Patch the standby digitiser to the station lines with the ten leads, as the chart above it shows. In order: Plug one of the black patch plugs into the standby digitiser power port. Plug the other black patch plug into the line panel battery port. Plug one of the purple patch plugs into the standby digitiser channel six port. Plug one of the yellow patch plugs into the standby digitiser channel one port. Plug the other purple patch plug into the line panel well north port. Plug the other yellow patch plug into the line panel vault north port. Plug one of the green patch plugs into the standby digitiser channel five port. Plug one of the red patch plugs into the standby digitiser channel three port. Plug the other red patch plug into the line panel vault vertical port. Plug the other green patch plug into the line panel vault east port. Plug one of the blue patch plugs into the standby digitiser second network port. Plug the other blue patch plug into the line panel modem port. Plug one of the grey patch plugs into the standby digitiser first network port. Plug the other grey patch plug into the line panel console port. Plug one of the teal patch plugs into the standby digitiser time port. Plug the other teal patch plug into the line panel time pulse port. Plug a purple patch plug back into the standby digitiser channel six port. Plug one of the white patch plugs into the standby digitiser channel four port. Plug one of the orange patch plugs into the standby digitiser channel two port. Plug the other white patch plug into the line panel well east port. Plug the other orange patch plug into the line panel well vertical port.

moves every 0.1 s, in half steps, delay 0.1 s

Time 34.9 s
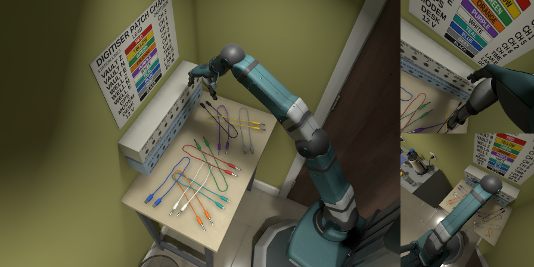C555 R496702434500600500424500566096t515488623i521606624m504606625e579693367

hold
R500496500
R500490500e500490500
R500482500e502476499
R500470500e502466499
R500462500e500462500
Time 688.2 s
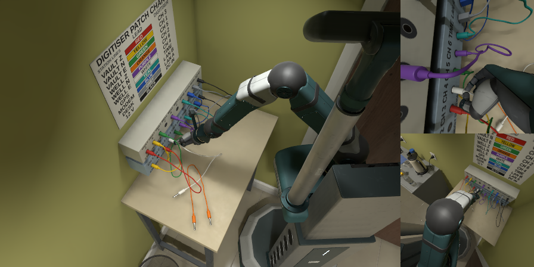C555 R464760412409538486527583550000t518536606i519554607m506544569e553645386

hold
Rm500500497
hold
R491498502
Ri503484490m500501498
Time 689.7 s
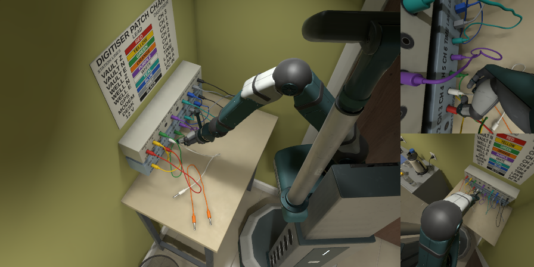C555 R470757412408538487527583550012t518528606i518566608m506544576e556642386

R536476495
R519486497
Rm500500499
hold
R501500498
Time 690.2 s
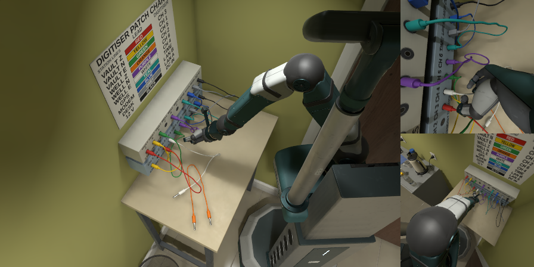C555 R476753411408538488527583549011t518529606i517566608m506544575e562637385

R505498495502498501500t500498500i500502500
R518492486507486496500
R536486472518472488500
R558480451529452483500
R573478434537436478500
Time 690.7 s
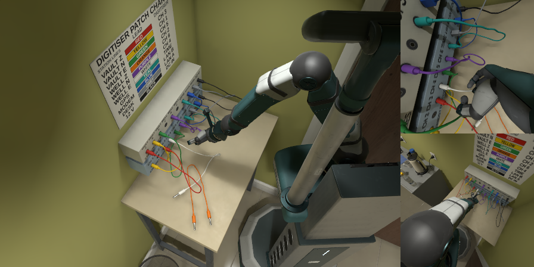C555 R482751406413544477523576561014t518527606i517568608m506544574e566634383

R571484425540426479500
R559494422544418480500
R545506421546414483500
R535514420545412487500
R525522420546412491500
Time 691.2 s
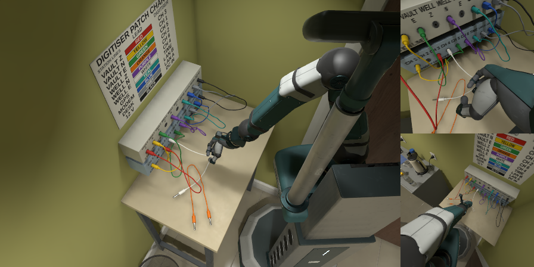C555 R501751383458576450468539586014t518527606i517568608m506544574e579626375

R517528418545410493500
R513538417547408496500
R509550418546410499500
R499560423540420504500
R493570432531434506500
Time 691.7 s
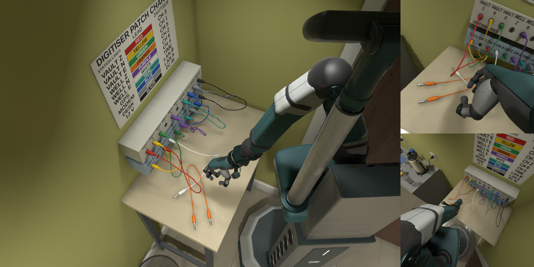C555 R506762366494594467414512549014t518527606i517568608m506544574e573628371

R487576447521456507500
R485574463510476509500
R486558476502490507500
R489540485498496506500
R496520493
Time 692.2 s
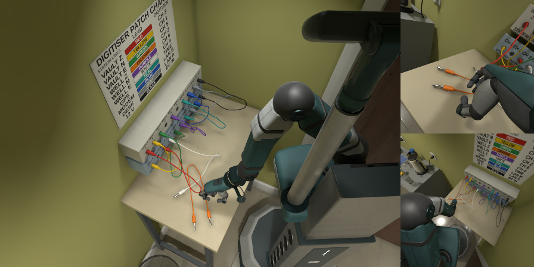C555 R503780356496598479403501523014t518527606i517568608m506544574e553642365

hold
hold
R501500498
R494508490500498500500
R488516482500496500500
R482526473500494500500
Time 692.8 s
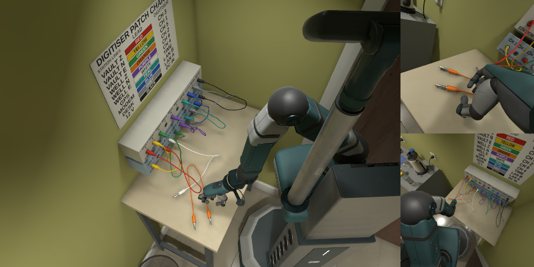C555 R502783354496598479402500521014t518527606i517568608m506544574e550645364

R481532468499492502500
R486532476499494502500
R491528485
R496520491500498500500
R499514496
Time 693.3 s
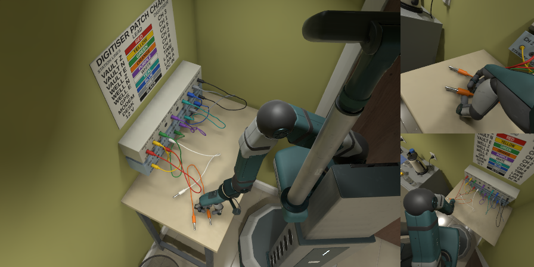C555 R498791348496598478401500517014t518527606i517568608m506544574e543653360

hold
hold
hold
Rt500505500i500495500
hold
R500500500i500495500
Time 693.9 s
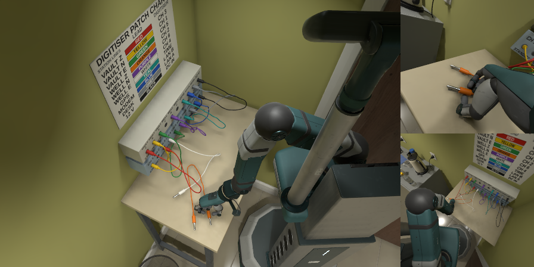C555 R498792348496598479401500516013t518528606i517567608m506544574e542654360

Ri501495500
Rt500501500i501495500
Rt500497500i501495500
Rt500498500i500499500
Rt500501499i500499499
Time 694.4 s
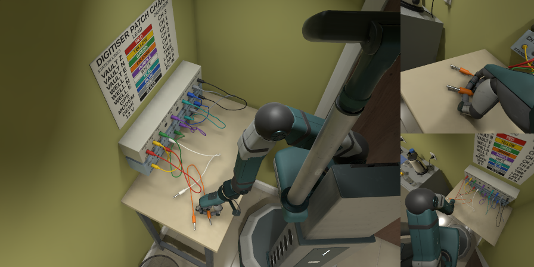C555 R498792348496598479401500516006t518530606i519559608m506544574e542654360

Rt500504498i500497498m500500497
Rt501507497i501495497
Rt501505498m500500497
Rt500505499i501495498m500500497
Rm500500497
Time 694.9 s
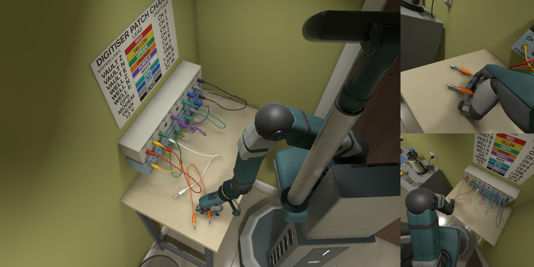C555 R498792348496598479401500516003t518533605i519558607m506544571e542654360

Ri501494498m500500497
Rt500505498m500500497
Rm500500497
hold
Rm500500497
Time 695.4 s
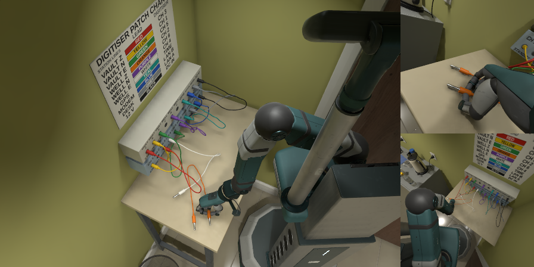C555 R498792348496598479401500516002t518533606i519558608m506544566e542654360

hold
R498500499491512502500t500504498m500501498
R496500501476530506500i500495498m500501498
R495502503464542511500
R497502503459544516500t500503498i500496498
R495502503457540522500i501496498
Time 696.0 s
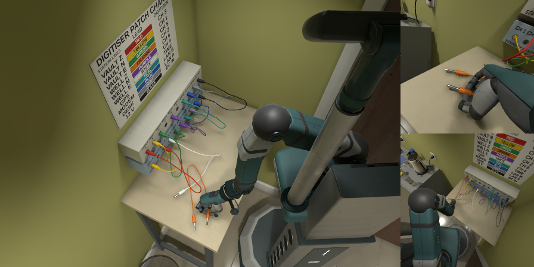C555 R496792347487593465406500535003t518534606i518558608m506545563e540657360

R493502502456536526500m500500501
R495504503466526520500
R499502502483512510500
hold
R500502500
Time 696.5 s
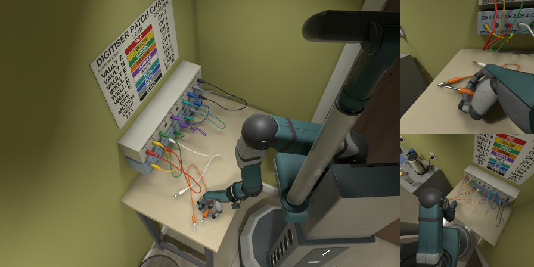C555 R494791347460574445420500559003t518533606i519558608m506545563e535667360

Rm500500501
hold
hold
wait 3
Rt500507497i501492497m500499501
Rt501512493i502487493
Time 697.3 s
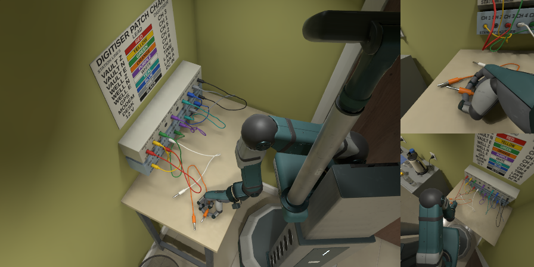C555 R494791347460573445420500560003t518533606i519558608m506545564e535667360

Rt501516491i503484490
Rm500501499
Rt502518490i500485491m500501498
hold
hold
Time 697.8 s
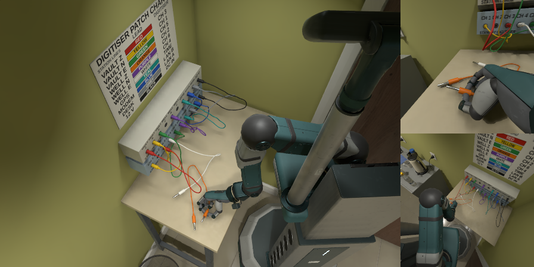C555 R494791347460573445420500560002t517534606i519556607m506545564e535667360

hold
hold
hold
hold
R506488500
R514470502499502498500
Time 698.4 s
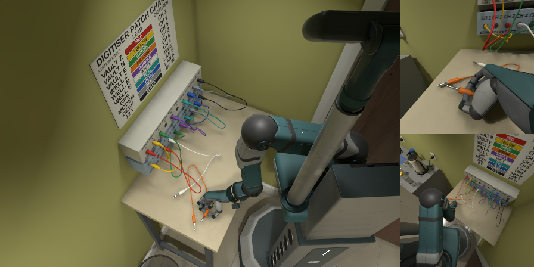C555 R494791347460573445420500559002t517534606i519556607m506545563e535667360

R523444508494506492500
R531420516488514484500
R538406530480526472500
R538402543473540462500
R530404551463554459500
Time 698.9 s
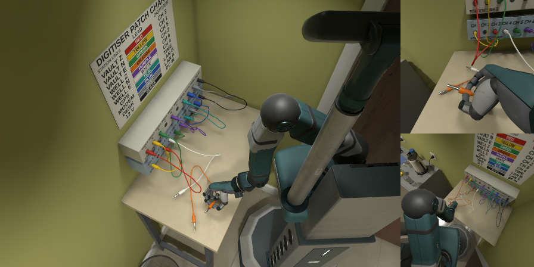C555 R502772352463573442431520570002t517534606i519556607m506545563e557639365

R516410556458568462500
R493426558454578470500
R472446559454582478500
R452466558458580485500
R433480559463576490500
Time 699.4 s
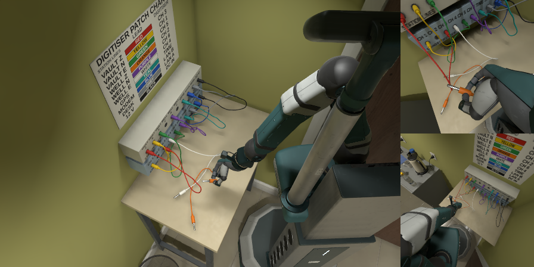C555 R502753365445562444490562578002t517534606i519556607m506545563e578626369

R423494557472562495500
R422508552482544497500
R423516548490530499500
R429518542494520500500
R446516532496512501500
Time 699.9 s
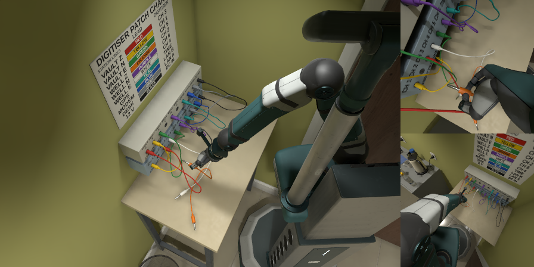C555 R481752380424554464529578556002t518534606i519556607m506545563e567632373

R465512522498508501500
R484504512
R497500505
Rt502518489i503485492
hold
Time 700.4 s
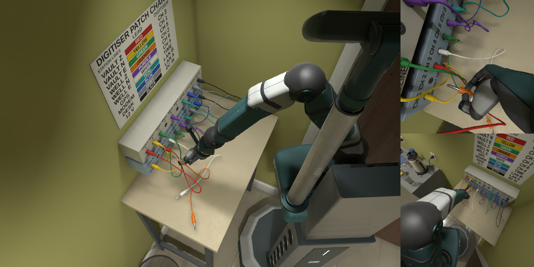C555 R472754385421553469532579552002t518534606i519556607m506545563e561636375

R499500502
R492502506501498496500
R482504512503496490500
R468506519502494486500
R460508521503492482500
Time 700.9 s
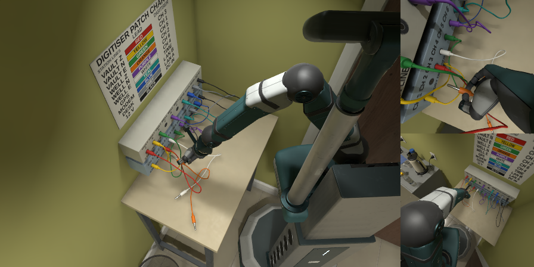C555 R469755387425557467535577554001t518534606i519556608m506545563e558639376

R461514517502492484500t502518490i503484490
R466518510501494490500
R477514502502496494500
R486510496501498498500
R495506497
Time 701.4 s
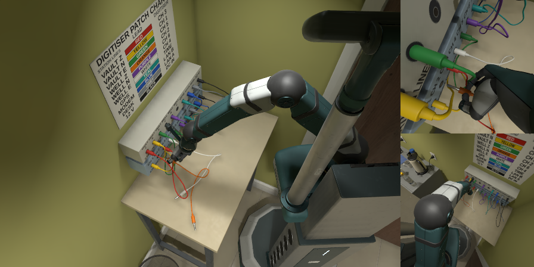C555 R461759389433565464540572556001t518534607i519556608m506545563e551645378

R498502499
hold
hold
hold
hold
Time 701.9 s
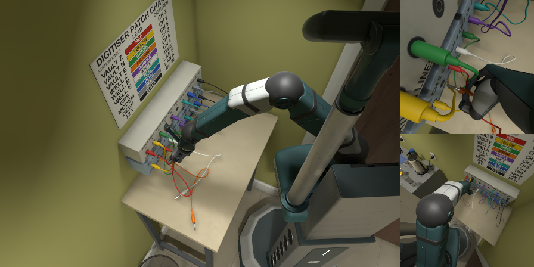C555 R460760389433565464540572556001t518534607i519556608m506545563e550646378

R493500502501498504500
R486500505502498507500
R486500505
R489500503
R491500504
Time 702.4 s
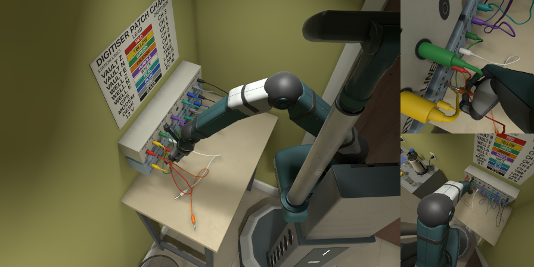C555 R458760390432563464537573557001t517534607i519556608m506545563e550646378

R491500504
hold
R493498502
hold
hold
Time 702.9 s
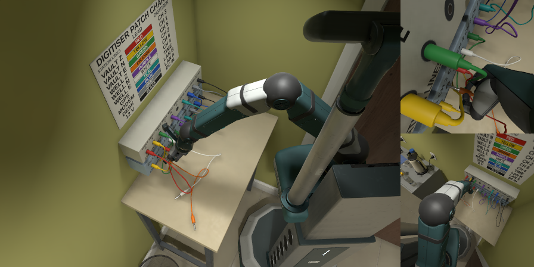C555 R457760390432564464538573557001t516534606i519556608m506545563e549647379

R501498496
R508498494499500502500
R508500494500502508500
R503500497500506516500
R496500501499506512500
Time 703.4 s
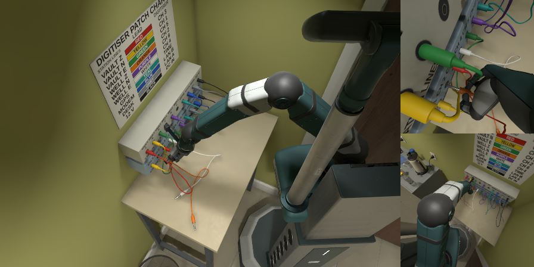C555 R458760390430561465536574557001t517534607i519556608m506545563e550646378

R491500504
R490500506
R491500504
hold
R493500502
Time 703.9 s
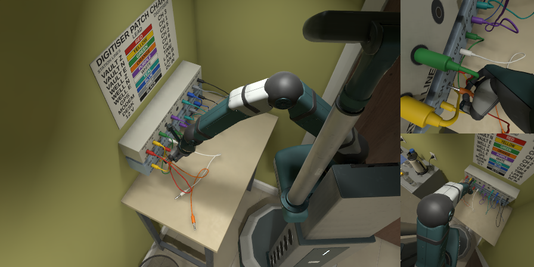C555 R457760391426558466534576556001t516534606i519556608m506545563e550646378

hold
hold
hold
R501498496
R508498494
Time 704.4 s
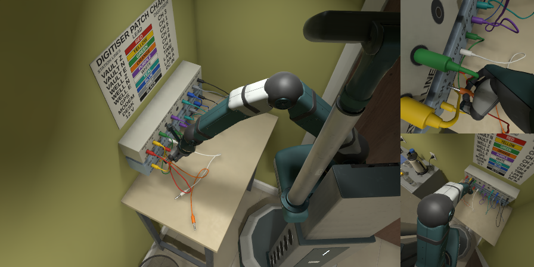C555 R457760391425558467534576556001t516534606i519556608m506545563e550646378

R507496496
R504492499
R498494501
R493498504
R491498504
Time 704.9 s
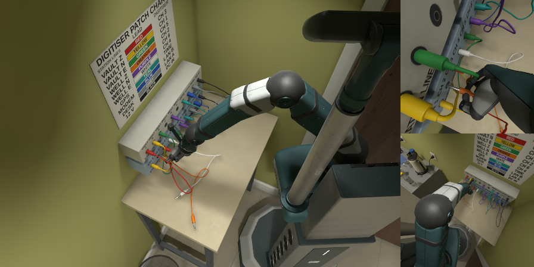C555 R458759390425558466533576556001t517534607i519556608m506545563e551645378

R493498504
R493498504
hold
hold
hold
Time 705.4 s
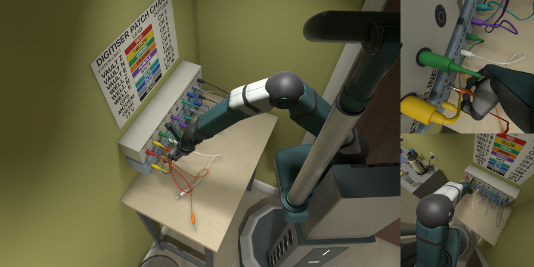C555 R457759391426558467534576556001t516534606i519556608m506545563e550646378

R502498499
R508500494
R506508491500498500500
R502516494
R496514499
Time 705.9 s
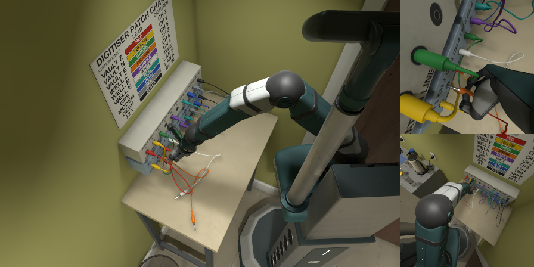C555 R458759390425557466533576556001t517534607i519556608m506545563e551645378

R493504502
R493500504
R493500504
hold
hold
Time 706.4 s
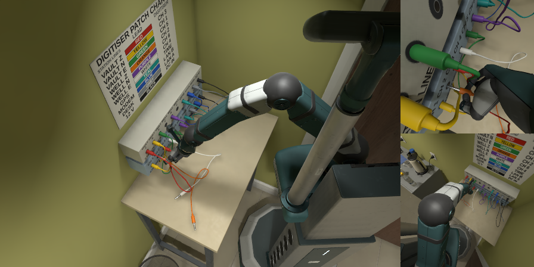C555 R457761390426558466533576556001t516534607i519556608m506545563e549647378

hold
R494498500
R499498498
R505498495
R508498492
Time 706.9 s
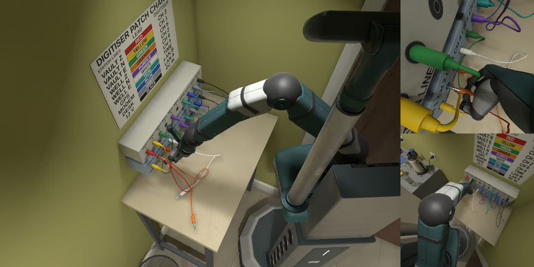C555 R457761390425557466533576556001t516534607i519556608m506545563e549646378

R504492491
R497490495
R492494500
R491498504
R491500504500502500500
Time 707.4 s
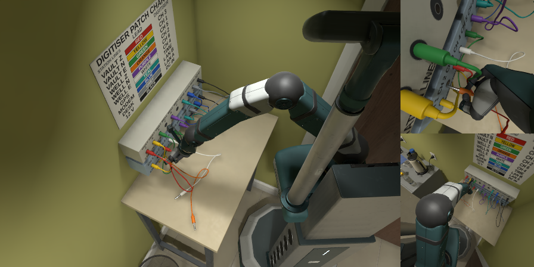C555 R457759389426558466533576556001t517534607i519556608m506545563e550646378

R493500504
hold
hold
hold
R503498497
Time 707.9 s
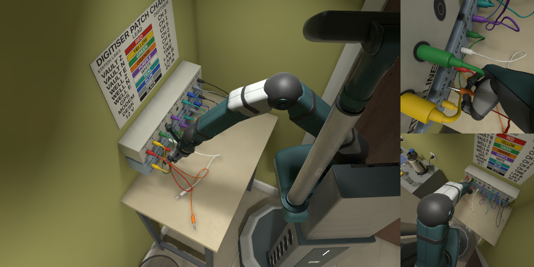C555 R456760390425558466534576556001t515534606i519556608m506545563e549646378

R510498494
R512502501500498500500
R510502509
R501502511501500498500
R494500509
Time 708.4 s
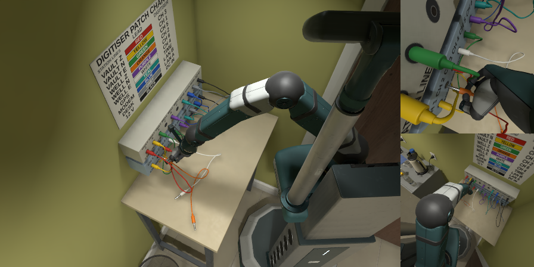C555 R458760390425557466533576556001t516534607i519556608m506545563e550645378

R492500506500500500500
R493498504
hold
hold
R493500502
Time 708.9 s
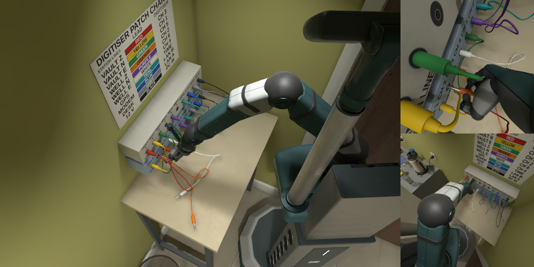C555 R457760391426558467534576556001t516534606i519556608m506545563e550646379

hold
R495498503
hold
hold
R492498500
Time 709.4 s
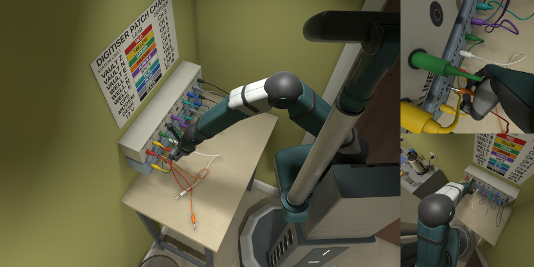C555 R457760392426558467534576556001t515534606i519556608m506545563e550646379

R490496499
R488496499
R488494499
hold
hold
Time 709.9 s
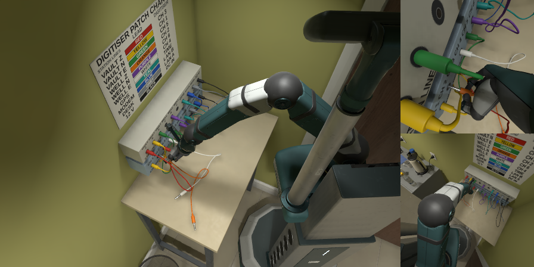C555 R457760391426558467534576556001t515535606i519557608m506545563e549646379

R489498501
hold
hold
hold
hold
R501496496500498500500
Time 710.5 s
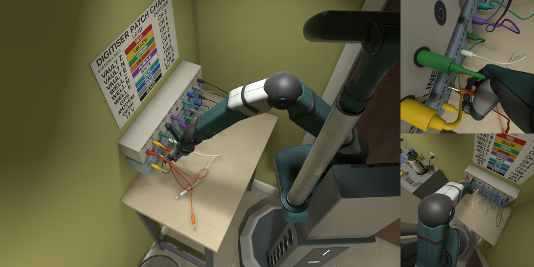C555 R456760391426558467534576556001t515535606i519557608m506545563e549646379

R508496494
R507490496499502504500
R504484499498508508500
R499488502498506506500
R495496505499502502500
